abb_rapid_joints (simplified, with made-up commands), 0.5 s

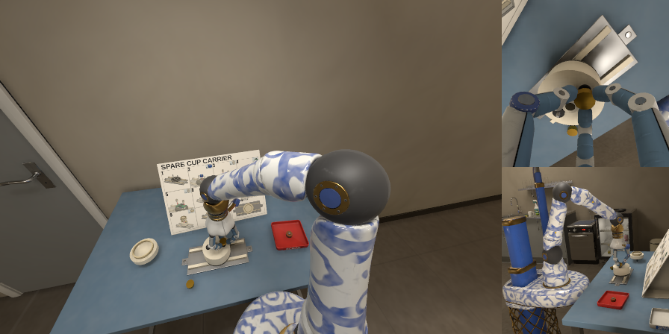R joints 18 16 55 119 -17 52 -153, 378 186 95, 0 0 -100, -94 -34 0, 21, tips 0 -19 146, 15 9 146, -16 9 146. Torso joints 490. Base. Camera 26 139 678, 79 -11 -60, -14 -99 0
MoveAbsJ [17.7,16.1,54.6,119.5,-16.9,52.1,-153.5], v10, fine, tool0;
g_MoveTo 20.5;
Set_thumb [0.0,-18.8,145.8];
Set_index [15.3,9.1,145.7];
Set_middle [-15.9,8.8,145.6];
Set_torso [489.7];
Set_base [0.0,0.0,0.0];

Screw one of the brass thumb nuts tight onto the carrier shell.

MoveAbsJ [8.5,13.2,43.3,119.6,-11.6,50.9,-102.7], v100, fine, tool0;
g_MoveTo 5.4;
Set_thumb [0.0,-5.7,139.8];
Set_index [0.0,-0.7,136.8];
Set_middle [-0.2,-0.4,136.5];
Set_base [0.1,-0.2,0.0];
